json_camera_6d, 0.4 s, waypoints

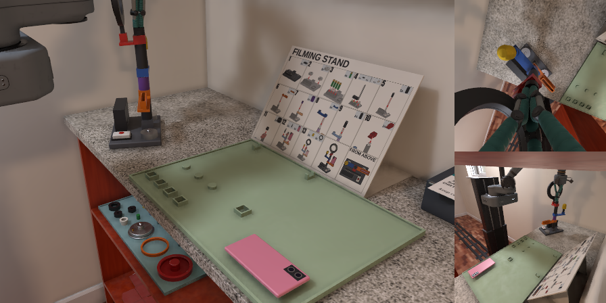R -253 -361 1166, -8 90 43, 98 -1 19, 2. Camera 1386, -1 -90 -43
{"arm": {"position": [-0.253, -0.361, 1.166], "rotation": [-0.170, -0.436, 0.884, 0.983, -0.006, 0.186], "gripper": 0.002}}

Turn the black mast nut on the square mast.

{"arm": {"position": [-0.254, -0.355, 1.168], "rotation": [-0.170, -0.419, 0.892, 0.981, 0.017, 0.195], "gripper": 0.000}}
